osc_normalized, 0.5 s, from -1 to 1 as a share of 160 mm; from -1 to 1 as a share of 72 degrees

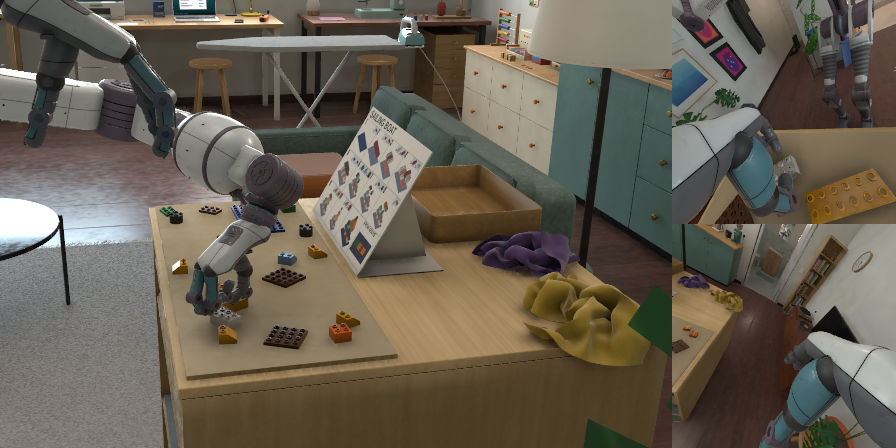R 632 -366 486, -1 0 -100, 100 0 -1, 119, tips 21 -14 152, 30 130 154, 6 130 155. L 691 122 36, 0 1 -100, 62 79 1, 23, tips 25 -28 133, 25 -88 135, 8 -54 93. Base. Camera 909 -1314 736, -1 94 -35, 100 2 2

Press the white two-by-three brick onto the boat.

[0.000, 0.000, 0.000, 0.000, 0.000, 0.000, -1.00, 0.000, 0.000, 0.000, 0.000, 0.000, 0.000, 0.000, 0.000, 0.000, 0.000, 0.006, -0.077, 0.000, 0.000, 0.000, 0.61, 0.000, 0.000, 0.000, 0.000, 0.000, 0.000, 0.000, 0.000, 0.000, 0.000, 0.000, 0.000]
